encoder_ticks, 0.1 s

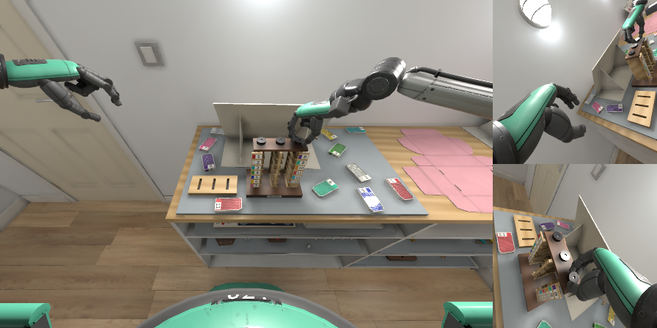R joints 99 65 -93 115 88 -54 9, 476 -159 230, 0 1 -100, 74 67 1, 18, tips 15 34 124, 24 66 125, 7 69 125, -9 40 61, -21 39 55. L joints 97 94 -81 108 121 -52 -32, 466 342 336, 26 -22 -94, -71 61 -34, 42, tips 15 -18 125, 24 -76 126, 6 -76 125, -10 -40 66, -21 -39 60. Torso joints 331. Base. Head 0 45. Camera 101 0 536, 67 0 -74, 0 -100 0
3170,2786,987,3353,3045,1435,2154,18,15,34,124,24,66,125,7,69,125,-9,40,61,-21,39,55,3155,3112,1124,3280,3423,1459,1683,42,15,-18,125,24,-76,126,6,-76,125,-10,-40,66,-21,-39,60,331,0,0,2048,2048,2560

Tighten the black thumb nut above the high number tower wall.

3170,2763,987,3420,2825,1338,2565,3,16,42,121,23,63,125,6,63,123,-10,40,59,-21,39,54,3153,3112,1121,3280,3423,1462,1681,42,15,-18,125,24,-76,126,6,-75,125,-10,-40,66,-21,-40,59,333,0,0,2048,2048,2560
